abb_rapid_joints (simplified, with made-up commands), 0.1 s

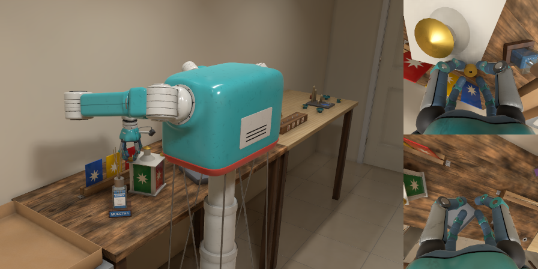R joints 49 58 -42 124 -116 96 -2, 438 -252 268, 31 2 -95, -36 -92 -14, 24, tips 0 -19 123, 19 0 123, 0 19 123, -19 0 123. L joints 76 32 -84 100 -101 77 -104, 404 75 161, 1 -1 -100, -99 12 -1, 32, tips 0 23 123, 23 0 123, 0 -22 123, -23 0 123. Torso joints 613. Base. Camera -800 1154 829, 58 -74 -33, -78 -62 3
T_ROB_R: MoveAbsJ [49.2,58.4,-42.1,123.6,-116.4,95.5,-2.3], v10, fine, tool0;
T_ROB_R: g_MoveTo 24.2;
T_ROB_R: Set_thumb [0.0,-18.8,122.8];
T_ROB_R: Set_index [19.2,0.0,123.3];
T_ROB_R: Set_middle [0.0,18.8,123.3];
T_ROB_R: Set_ring [-19.2,0.0,123.3];
T_ROB_L: MoveAbsJ [76.0,32.4,-83.9,99.8,-101.4,77.0,-103.8], v10, fine, tool0;
T_ROB_L: g_MoveTo 31.5;
T_ROB_L: Set_thumb [0.0,22.5,122.7];
T_ROB_L: Set_index [22.6,0.0,123.1];
T_ROB_L: Set_middle [0.0,-22.4,122.7];
T_ROB_L: Set_ring [-22.7,0.0,122.5];
Set_torso [613.3];
Set_base [0.0,0.0,0.0];

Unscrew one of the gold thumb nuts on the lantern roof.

T_ROB_R: g_MoveTo 24.5;
T_ROB_R: Set_index [18.8,0.0,123.4];
T_ROB_R: Set_middle [0.0,18.7,123.8];
T_ROB_R: Set_ring [-18.8,0.0,123.4];
T_ROB_L: MoveAbsJ [77.2,32.4,-85.9,99.1,-100.1,74.9,-133.5], v80, fine, tool0;
T_ROB_L: g_MoveTo 28.2;
T_ROB_L: Set_thumb [0.0,19.5,122.7];
T_ROB_L: Set_index [18.6,0.0,123.1];
T_ROB_L: Set_middle [0.0,-19.4,122.7];
T_ROB_L: Set_ring [-19.7,0.0,122.5];
Set_base [0.1,0.0,0.0];
